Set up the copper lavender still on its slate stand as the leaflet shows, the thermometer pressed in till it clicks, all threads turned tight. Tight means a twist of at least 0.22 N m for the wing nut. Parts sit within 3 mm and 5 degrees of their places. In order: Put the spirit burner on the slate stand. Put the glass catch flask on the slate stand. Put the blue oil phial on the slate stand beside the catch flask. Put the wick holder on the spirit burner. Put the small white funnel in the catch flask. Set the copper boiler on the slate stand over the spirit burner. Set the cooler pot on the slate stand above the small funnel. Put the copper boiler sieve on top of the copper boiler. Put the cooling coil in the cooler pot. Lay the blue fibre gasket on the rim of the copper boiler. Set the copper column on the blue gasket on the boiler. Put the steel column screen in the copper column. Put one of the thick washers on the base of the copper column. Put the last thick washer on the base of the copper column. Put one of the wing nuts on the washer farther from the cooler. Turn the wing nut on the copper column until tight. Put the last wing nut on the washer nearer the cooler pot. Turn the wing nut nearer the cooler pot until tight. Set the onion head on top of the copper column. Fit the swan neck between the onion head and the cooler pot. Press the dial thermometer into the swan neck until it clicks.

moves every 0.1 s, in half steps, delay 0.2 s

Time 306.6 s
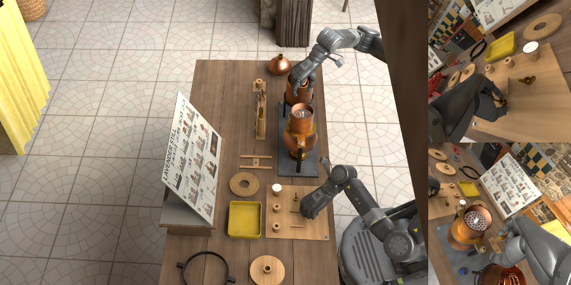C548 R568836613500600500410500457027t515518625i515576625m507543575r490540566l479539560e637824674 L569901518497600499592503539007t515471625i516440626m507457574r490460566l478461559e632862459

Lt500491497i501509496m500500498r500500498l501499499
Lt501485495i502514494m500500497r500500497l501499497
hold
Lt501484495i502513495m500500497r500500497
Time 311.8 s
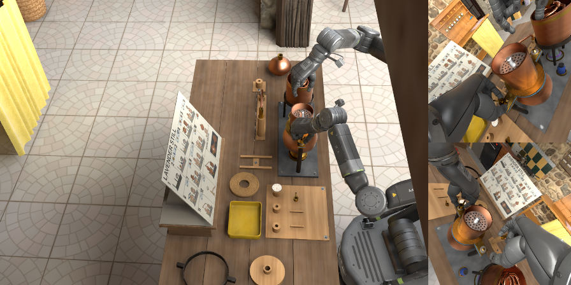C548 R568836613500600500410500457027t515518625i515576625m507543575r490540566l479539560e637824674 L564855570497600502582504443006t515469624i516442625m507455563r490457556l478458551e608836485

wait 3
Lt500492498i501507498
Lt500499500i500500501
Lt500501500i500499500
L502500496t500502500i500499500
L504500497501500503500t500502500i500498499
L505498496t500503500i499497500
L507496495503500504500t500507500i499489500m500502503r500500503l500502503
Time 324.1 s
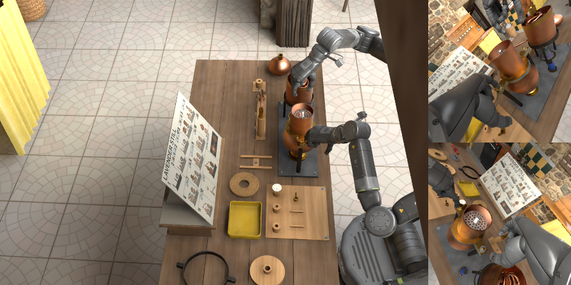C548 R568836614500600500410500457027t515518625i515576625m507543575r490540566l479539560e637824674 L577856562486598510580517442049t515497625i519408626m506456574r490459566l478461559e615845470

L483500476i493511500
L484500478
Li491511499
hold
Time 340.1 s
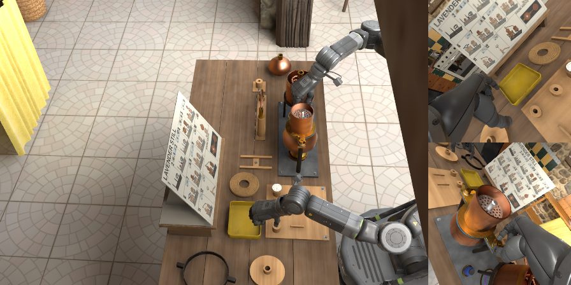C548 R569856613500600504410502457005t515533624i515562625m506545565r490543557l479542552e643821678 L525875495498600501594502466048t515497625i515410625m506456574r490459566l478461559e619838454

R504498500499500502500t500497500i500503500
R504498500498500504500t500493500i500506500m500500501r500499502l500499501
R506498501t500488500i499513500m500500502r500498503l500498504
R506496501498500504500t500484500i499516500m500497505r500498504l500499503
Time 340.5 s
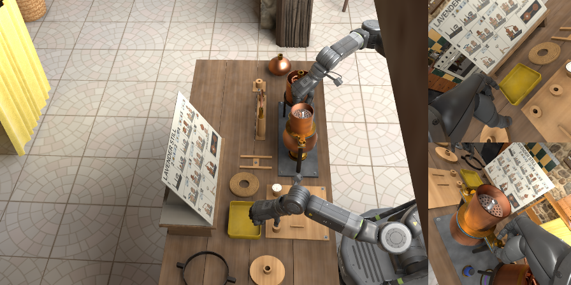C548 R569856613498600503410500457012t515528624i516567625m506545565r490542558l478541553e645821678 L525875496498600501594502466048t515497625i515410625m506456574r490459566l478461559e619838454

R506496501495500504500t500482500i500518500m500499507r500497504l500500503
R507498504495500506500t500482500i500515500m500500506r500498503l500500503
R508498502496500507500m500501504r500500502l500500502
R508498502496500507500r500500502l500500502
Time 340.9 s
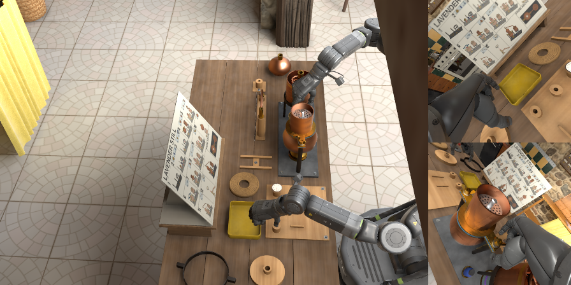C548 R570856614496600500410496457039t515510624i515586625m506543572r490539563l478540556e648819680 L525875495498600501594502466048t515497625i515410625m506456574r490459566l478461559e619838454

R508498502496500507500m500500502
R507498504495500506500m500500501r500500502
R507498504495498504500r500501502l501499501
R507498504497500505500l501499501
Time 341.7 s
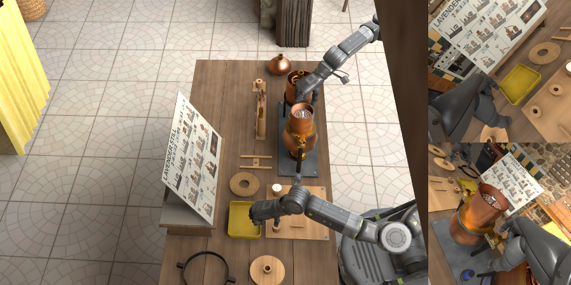C548 R571856615487599494411486458048t515503624i515590625m506543574r490540566l479539559e656814683 L525875495498600501594502466048t515497625i515410625m506456574r490459566l478461559e619838454

hold
R504498500
R503496499499500502500
hold
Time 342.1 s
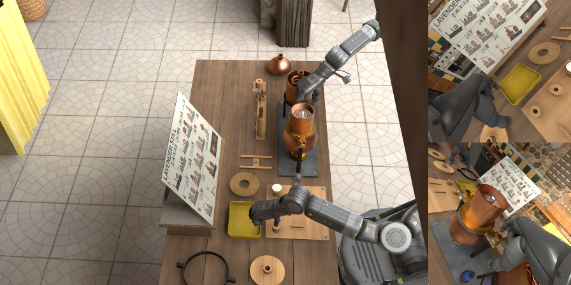C548 R572856616485599493411483458048t515503624i515590625m506543574r490540566l479539559e658812683 L525875495498600501594502466048t515497625i515410625m506456574r490459566l478461559e619838454

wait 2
R502498501
R502498505
R503496511
R504494514
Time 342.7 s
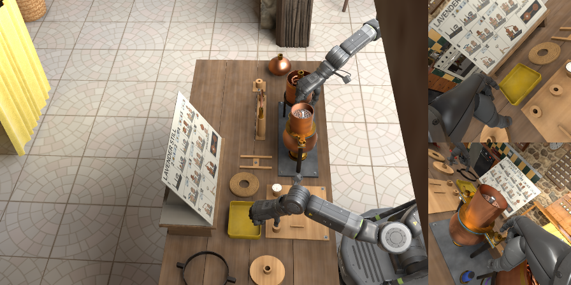C548 R572856616484598492411482458048t515503624i515590625m506543574r490540566l479539559e659811683 L525875496498600501594502466048t515497625i515410625m506456574r490459566l478461559e619838454

R508494520
R513496523
R524498524
R534498518
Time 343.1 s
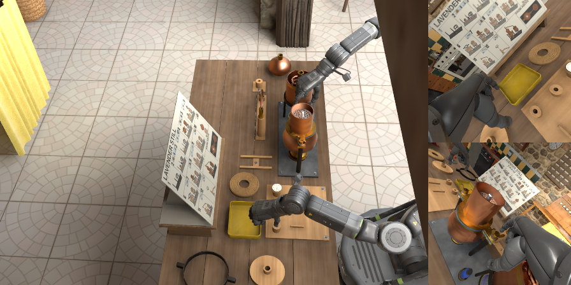C548 R573856620484598493411482458048t515503624i515590625m506543574r490540566l479539559e663808684 L525875495498600501594502466048t515497625i515410625m506456574r490459566l478461559e619838454

R540498505
R540498489
R533498472i500495501
R520498461i501495501
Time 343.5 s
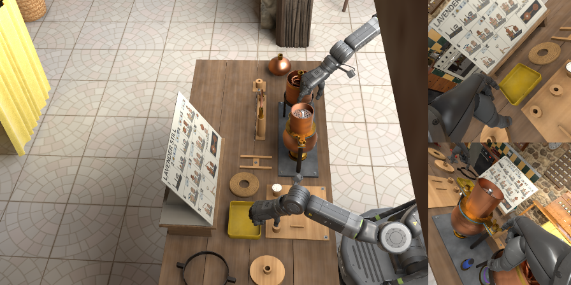C548 R580856622484598493411482458050t515503624i514594625m506543574r490540566l479539559e670801685 L525875495498600501594502466048t515497625i515410625m506456574r490459566l478461559e619838454

R503498456i502495501
R487498457i503497501
R471498469
R461498484i502503500
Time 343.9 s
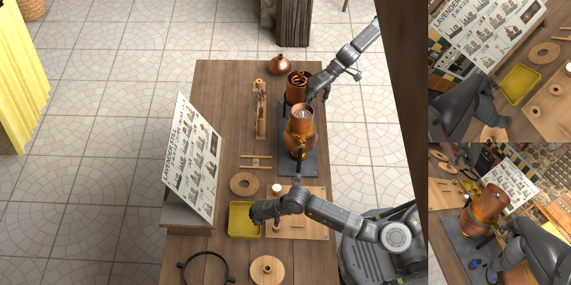C548 R581856616484598493411483458047t515503624i514586626m506543574r490540566l479539559e665805684 L525875496498600501594502466048t515497625i515410625m506456574r490459566l478461559e619838454

R461498505i501505499
R467496519i500507499
R481496533i499507499
R496496538i499506499
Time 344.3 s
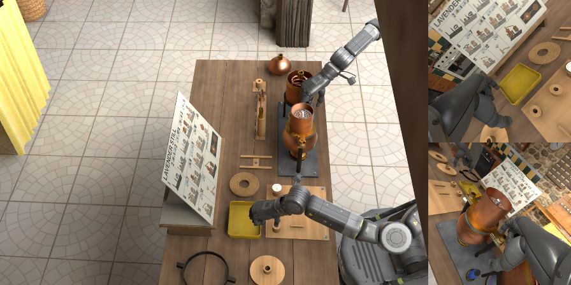C548 R573856615484598492411483458047t515503624i517586626m506543574r490540566l479539559e659811684 L525875495498600501594502466048t515497625i515410625m506456574r490459566l478461559e619838454

R514498537i498504499
R528498528
R537498515i498499500
R541498499i498497501
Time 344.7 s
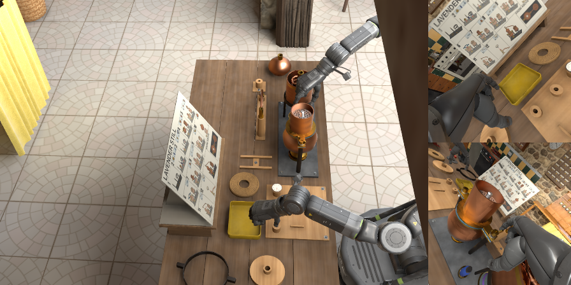C548 R574856622484598492411482458051t515503624i516594625m506543574r490540566l479539559e665805684 L525875495498600501594502466048t515497625i515410625m506456574r490459566l478461559e619838454

R539498482i499495501
R531498467i500493501
R516498456i502492501
R500500448i504493502
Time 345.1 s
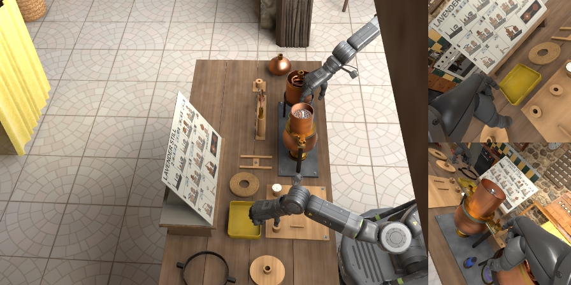C548 R581856621484598493411482459051t515503624i511595624m506543574r490540566l479539559e670800685 L525875496498600501594502466048t515497625i515410625m506456574r490459566l478461559e619838454

R481498458i503497501
R467498472i503501501
R461498493i502504500
R463498510
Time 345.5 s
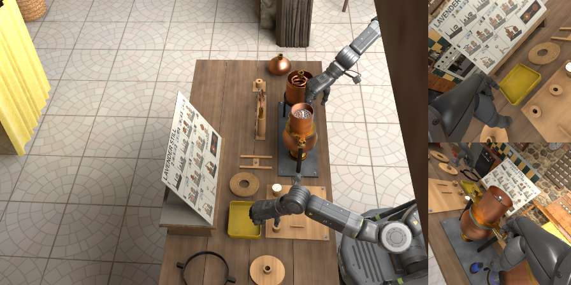C548 R579856614484598493411482458046t515503624i515584626m506543574r490540566l479539559e662809684 L525875495498600501594502466048t515497625i515410625m506456574r490459566l478461559e619838454

R473498526i500507499
R486498535i499507499
R505498539i498506499
R520498535
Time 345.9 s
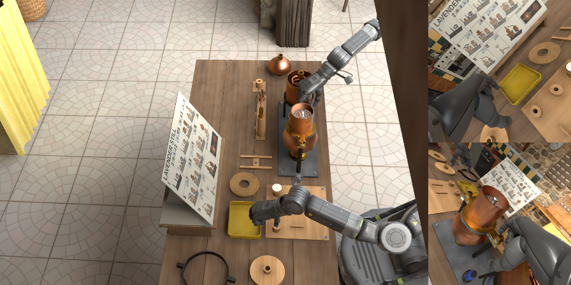C548 R572856618484598492411482458048t515503624i517590626m506543574r490540566l479539559e660810684 L525875495498600501594502466048t515497625i515410625m506456574r490459566l478461559e619838454

R534498522i497500499
R543498509i498498500
R541498490i498496500
R535498476i499494501
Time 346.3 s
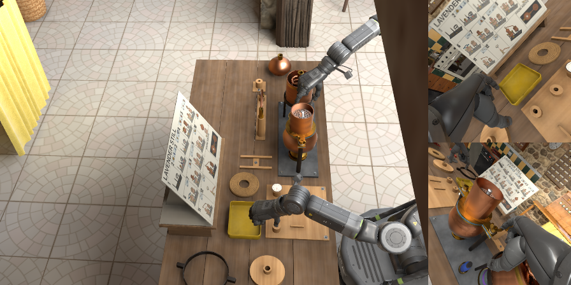C548 R578856623484598493411482458052t515503624i514596624m506543574r490540566l479539559e668802685 L525875496498600501594502466048t515497625i515410625m506456574r490459566l478461559e619838454

R522498462i500493501
R508498455i503492501
R491500452i504495501
R475500466i502499500
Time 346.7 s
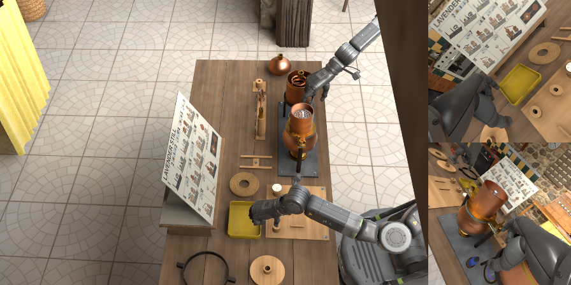C548 R582856618484598493411482459048t515503624i513590625m506543574r490540566l479539559e668802685 L525875496498600501594502466048t515497625i515410625m506456574r490459566l478461559e619838454

R468498483i502503500
R470498498i501505500
R477498506i501507500
R486496509i500508500
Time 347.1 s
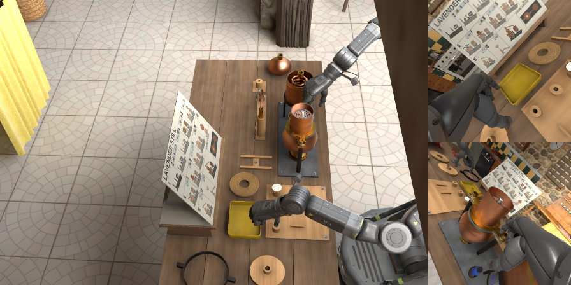C548 R577856613484598492411483458046t515503624i516584625m506543574r490540566l479539559e661810684 L525875495498600501594502466048t515497625i515410625m506456574r490459566l478461559e619838454

R495496506
Ri499506499
Ri498504499 L501498498
hold
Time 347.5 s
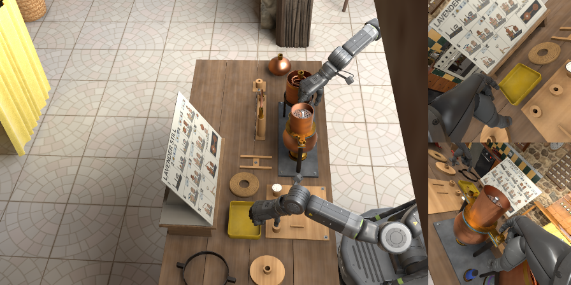C548 R574856615484598492411483458048t515503624i517590626m506543574r490540566l479539559e660811684 L525875495498600501594502466048t515497625i515410625m506456574r490459566l478461559e619838454

hold
Ri498502500
hold
R498498499
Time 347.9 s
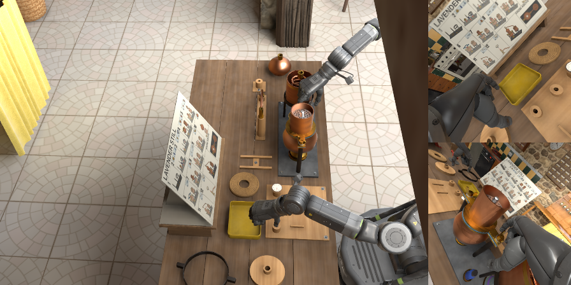C548 R574856615484598492411483458049t515503624i516592625m506543574r490540566l479539559e660811684 L525875495498600501594502466048t515497625i515410625m506456574r490459566l478461559e619838454

R496498503
R494498508i499501499
R494498511i499499499
R497498519
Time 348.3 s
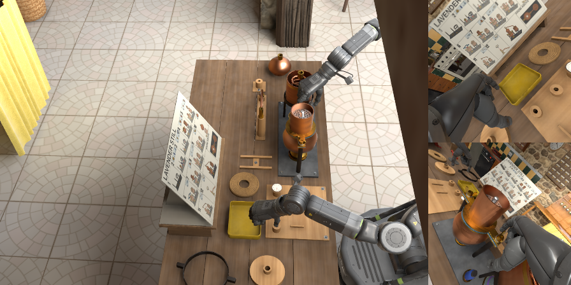C548 R573856616484598493411482458050t515503624i515593625m506543574r490540566l479539559e660811684 L525875495498600501594502466048t515497625i515410625m506456574r490459566l478461559e619838454

R499498527i499498500
R513496532i499497500
R526496527i500497501
R538498513i500495501
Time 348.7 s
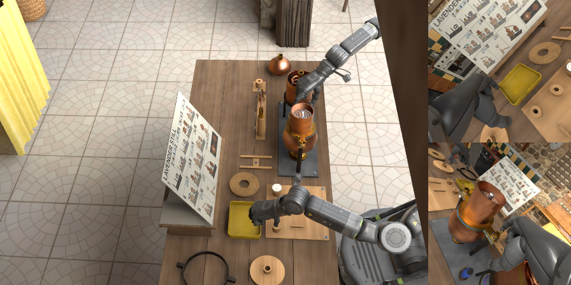C548 R572856620484598492411482458050t515503624i514593625m506543574r490540566l479539559e663807684 L525875495498600501594502466048t515497625i515410625m506456574r490459566l478461559e619838454

R543500500i501495501e535474502
R539498482i501494501e519486499
R530498468e503500499
R515500458i501495501
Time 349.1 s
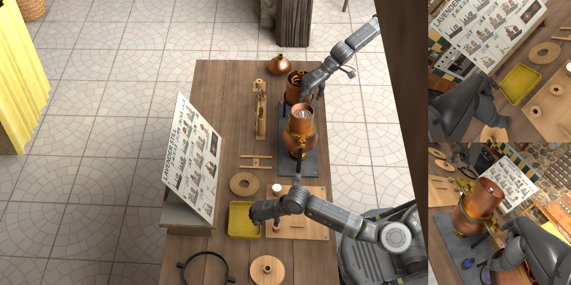C548 R579856623484598493411482458050t515503624i514593625m506543574r490540566l479539559e670801685 L525875495498600501594502466048t515497625i515410625m506456574r490459566l478461559e619838454

R496496455i502496500
R479498462i502499500
R467498473i502502500
R461498493i501505500
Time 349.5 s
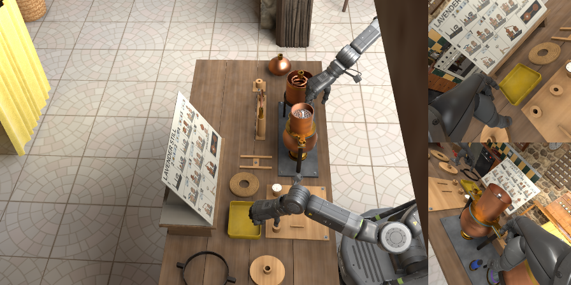C548 R581857615484598493411483458046t515503624i515584626m506543574r490540566l479539559e664807684 L525875496498600501594502466048t515497625i515410625m506456574r490459566l478461559e619838454

R463498510i501507500
R474498525i500508499
R486496531i499508499
R499496531
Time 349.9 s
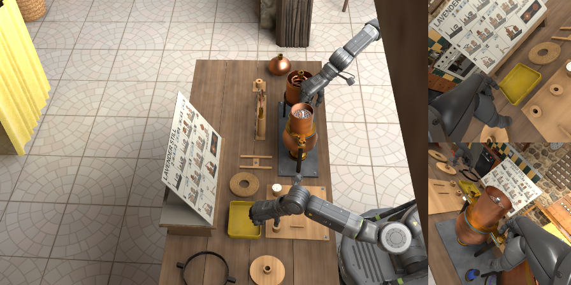C548 R574857615484598492411483458047t515503624i517586626m506543574r490540566l479539559e659811684 L525875495498600501594502466048t515497625i515410625m506456574r490459566l478461559e619838454

R509498525i498504499
R512498515i498501500
R513498509i498498500
hold
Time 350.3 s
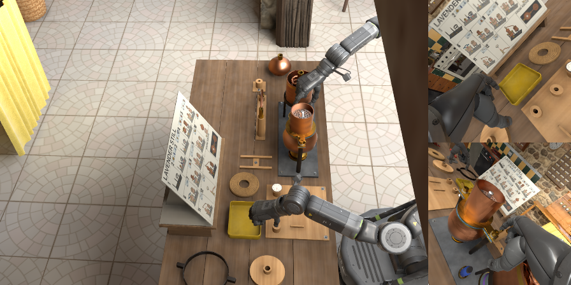C548 R573857621484598492411482458051t515503624i516595625m506543574r490540566l479539559e663808684 L525875495498600501594502466048t515497625i515410625m506456574r490459566l478461559e619838454

Ri498495501
Ri498494501
Ri499494501
Ri499494501
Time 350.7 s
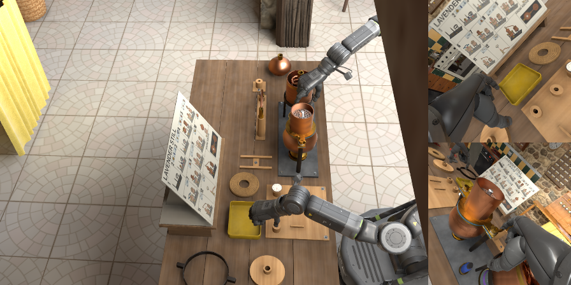C548 R574857621484598492411482458051t515503624i515595625m506543574r490540566l479539559e664807684 L525875495498600501594502466048t515497625i515410625m506456574r490459566l478461559e619838454

Ri500494500
R504498500
R512498504i501494500
R520498504
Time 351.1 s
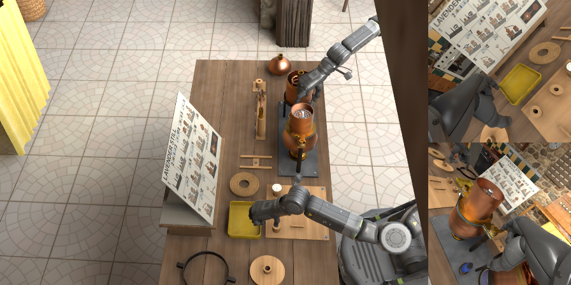C548 R574857621484598492411482458049t515503624i514591625m506543574r490540566l479539559e664806684 L525875495498600501594502466048t515497625i515410625m506456574r490459566l478461559e619838454

R526498502
R529498497i501494501
R530496491
R527496487i502490501
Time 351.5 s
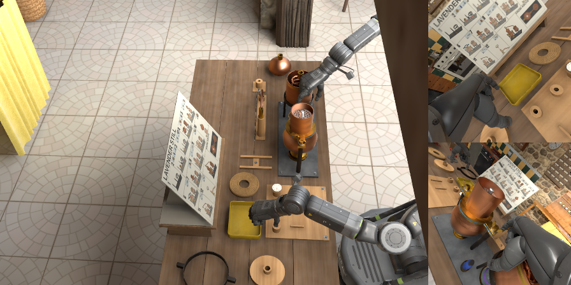C548 R577857622484598493411482458050t515503624i514593625m506543574r490540566l479539559e668803685 L525875495498600501594502466048t515497625i515410625m506456574r490459566l478461559e619838454

R525496482i503488502
R524496481i505486502
R522496480i506484502
Ri506482502
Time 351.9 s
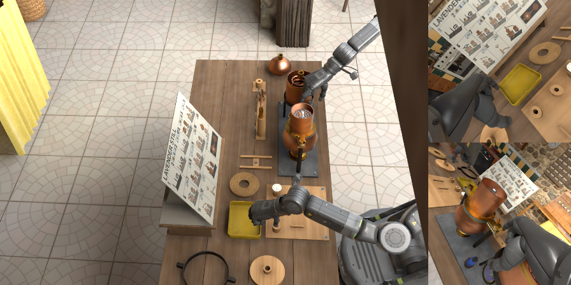C548 R580857622484598493410483459052t515503624i511598624m506543574r490540566l479539559e670801685 L525876496498600501594502466048t515497625i515410625m506456574r490459566l478461559e619838453

R516496482i507480502
Ri507479502
Ri508478502
R516498482i508477502
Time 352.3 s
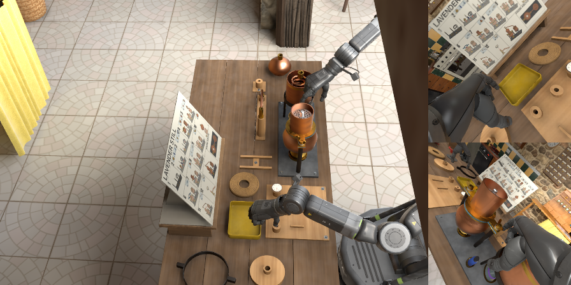C548 R581857621484599494410483461052t515503624i511597624m506543574r490540566l479539559e670801685 L525876496498600501594502466048t515497625i515410625m506456574r490459566l478461559e619839453

Ri509476502
Ri509475501
Ri509474501
Ri509474501
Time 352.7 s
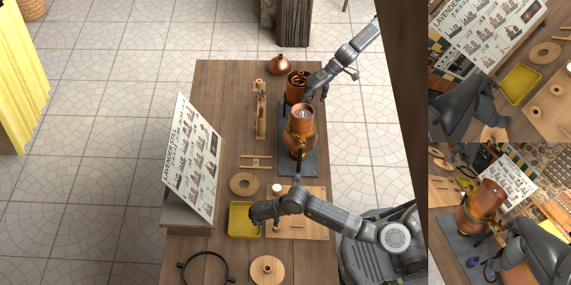C548 R581857621484598494410483461051t515503624i512595624m506543574r490540566l479539559e670801685 L525876496498600501594502466048t515497625i515410625m506456574r490459566l478461559e619839453

Ri509474501 Lt500501500i501499501m500500502
R518498482i509473500 Lt500505500i503494501m499498516
Lt500510499i506490500m499485536
Ri508473500 Lt500513499i506491500m499454547
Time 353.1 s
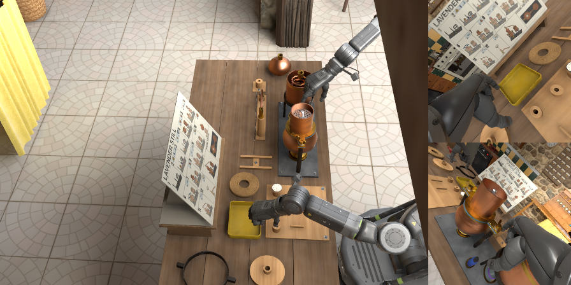C548 R580857621484598494410482461050t515503624i514593625m506543574r490540566l479539559e670801685 L525876496499600501594502466049t515497625i515409626m506456575r490459566l478461559e619839453

Ri507473500 Lt500511498i506490498m501442534
Ri507473499 Lm501457515
Ri507473499 Lm501476501
hold
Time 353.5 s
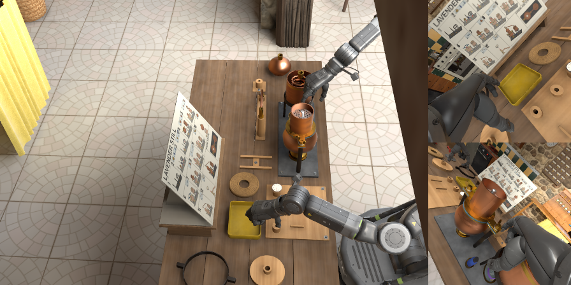C548 R580856622484598494409482461049t515503624i515591625m506543574r490540566l479539559e670801685 L525876496499600501594502466093t515511623i523396625m505408626r490459566l478461559e619839453

hold
Ri507475499
hold
Ri507476499
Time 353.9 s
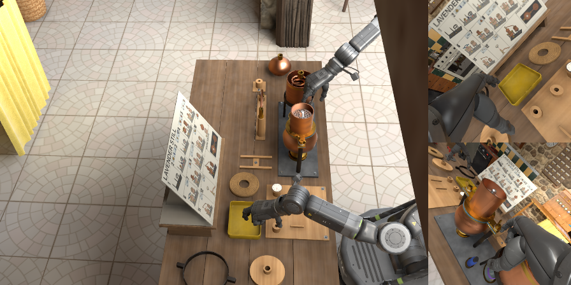C548 R580856622483598494410482461048t515503624i515589625m506543574r490540566l479539559e670801685 L525876496498600501594502466096t515512623i524394624m506394625r490459566l478461559e619839453

Ri506477499
Ri506478499
hold
Ri506479499
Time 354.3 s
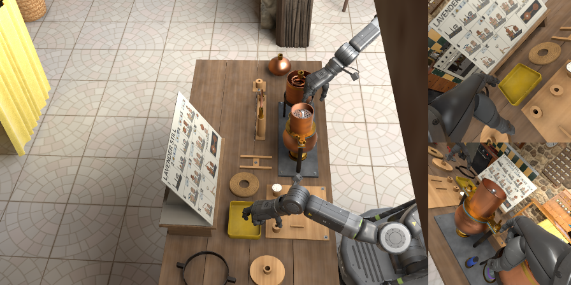C548 R581856622483598493410482461048t515503624i515589626m506543574r490540566l479539559e670801685 L525876496498600501594502466096t515512623i524394624m506394625r490459566l478461559e619839453

hold
Ri506480500
hold
Ri506481500
hold
Ri506481500
hold
Ri506482500
hold
hold
Ri506483500
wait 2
Ri506484500
Re501516503
Ri506484500
Ri506484500e497518501
hold
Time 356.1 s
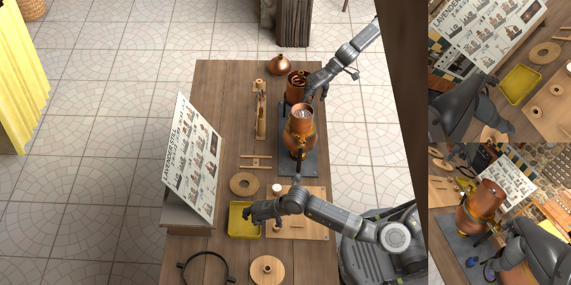C548 R581856622483598493410482461048t515503624i515589626m506543574r490540566l479539559e671803685 L525875496498600501594502466096t515512623i524394624m506394625r490459566l478461559e619838453

Re497514501
Ri506485500
Re497516501
Le496494503
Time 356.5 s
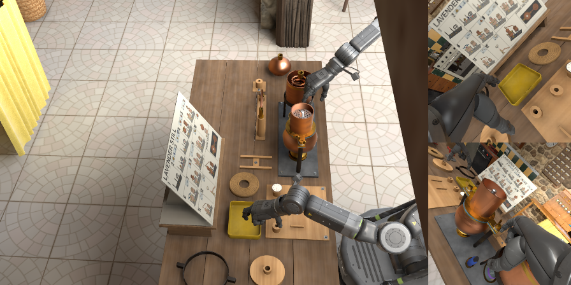C548 R581856622483598493410482461048t515503624i515589625m506543574r490540566l479539559e671805685 L525876496499600501594502466096t515512623i524394624m506394625r490459566l478461559e619839453

Re497516501 Le498494504
L504494497499500502500
Re497518501 L505500498
Ri506485501
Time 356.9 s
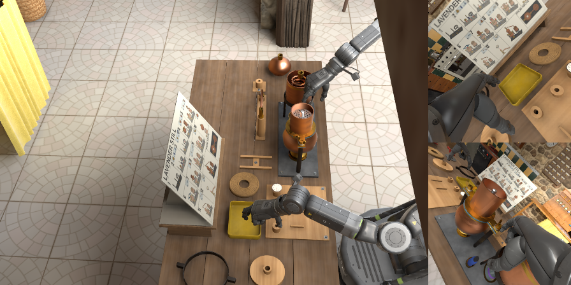C548 R581857622483598493410482461048t515503624i515590625m506543574r490540566l479539559e671807685 L525875496498600500594502466096t515512623i524394624m506394625r490459566l478461559e619838453

Re498516499 Le498502504
hold
Ri507485501e498514499 Le499498506
hold
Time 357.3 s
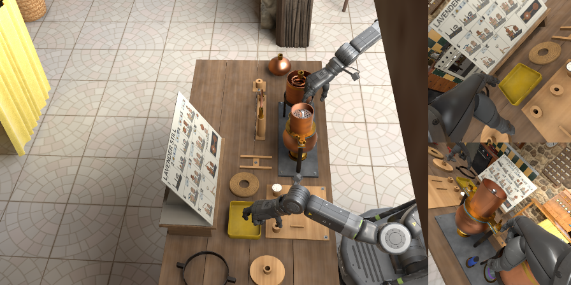C548 R581856622483598493410482461048t515503624i515590625m506543574r490540566l479539559e671810685 L525875496498600500594502466096t515512623i524394624m506394625r490459566l478461559e619839453

Re498516499 Le499498506
hold
Re501516498
Re499518497
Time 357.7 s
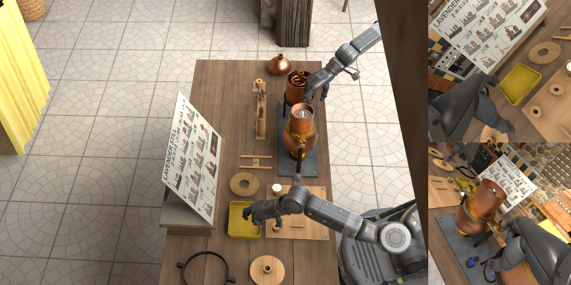C548 R581856622483598493410482461048t515503624i515590625m506543574r490540566l479539559e671813685 L525875496498600500594502466096t515512623i524394624m506394625r490459566l478461559e619838453

Re501520498
Re501520498
Ri507486500e501524498
Re498532495
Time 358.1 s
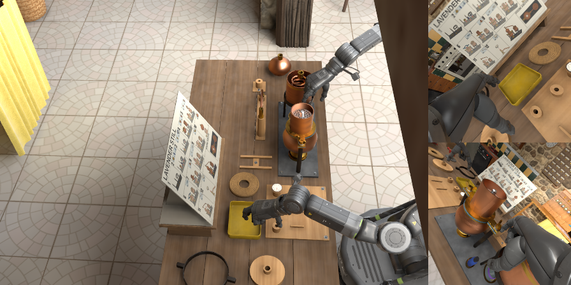C548 R581856622483598493410482461048t515503624i515590625m506543574r490540566l479539559e671817685 L525875496498600500594502466096t515512623i524394624m506394625r490459566l478461559e619838453

hold
Ri508486501e499514497
Ri508487501
hold
